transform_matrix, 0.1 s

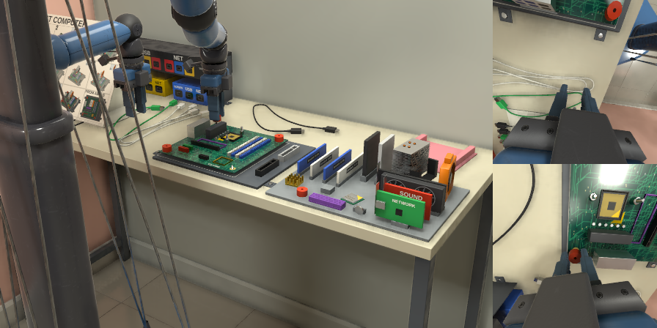R 526 55 873, 0 0 -100, -97 -26 0, 24. L 356 200 910, 0 0 -100, -100 1 0, 29. Base. Camera -798 -1001 1489, 74 53 -42, 58 -82 -3
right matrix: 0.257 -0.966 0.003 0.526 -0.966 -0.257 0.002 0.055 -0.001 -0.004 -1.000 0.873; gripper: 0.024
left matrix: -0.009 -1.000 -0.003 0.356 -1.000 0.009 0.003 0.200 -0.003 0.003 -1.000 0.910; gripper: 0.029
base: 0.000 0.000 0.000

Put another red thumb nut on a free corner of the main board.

right matrix: 0.257 -0.966 0.003 0.524 -0.966 -0.257 0.001 0.056 0.000 -0.004 -1.000 0.869; gripper: 0.016
left matrix: -0.009 -1.000 -0.003 0.356 -1.000 0.009 0.002 0.200 -0.002 0.003 -1.000 0.910
